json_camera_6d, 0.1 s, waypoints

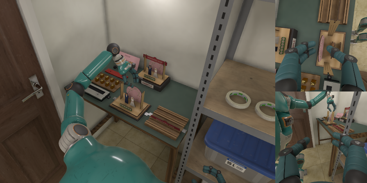R 261 350 869, -66 -42 62, 75 -46 47, 60, tips 0 -39 145, 12 38 146, -12 38 146. L -23 -50 1248, 46 75 47, -49 66 -57, 28, tips 0 23 145, 12 -22 146, -12 -22 147. Base. Camera 951, 0 -75 -66
{"right": {"position": [0.261, 0.350, 0.869], "rotation": [-0.088, -0.778, -0.623, 0.749, -0.464, 0.474], "gripper": 0.060, "thumb": [0.000, -0.039, 0.145], "index": [0.012, 0.038, 0.146], "middle": [-0.012, 0.038, 0.146]}, "left": {"position": [-0.023, -0.050, 1.248], "rotation": [0.742, -0.035, -0.670, -0.487, 0.659, -0.573], "gripper": 0.028, "thumb": [0.000, 0.023, 0.145], "index": [0.012, -0.022, 0.146], "middle": [-0.012, -0.022, 0.147]}, "base": [0.000, 0.000, 0.000]}

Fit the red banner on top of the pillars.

{"right": {"position": [0.261, 0.350, 0.869], "rotation": [-0.088, -0.777, -0.623, 0.749, -0.464, 0.474], "gripper": 0.061, "thumb": [0.000, -0.039, 0.145], "index": [0.012, 0.038, 0.146], "middle": [-0.012, 0.038, 0.146]}, "left": {"position": [-0.023, -0.045, 1.253], "rotation": [0.729, -0.023, -0.684, -0.509, 0.651, -0.564], "gripper": 0.028, "thumb": [0.000, 0.023, 0.145], "index": [0.012, -0.022, 0.146], "middle": [-0.012, -0.022, 0.146]}, "base": [0.000, -0.001, 0.000]}
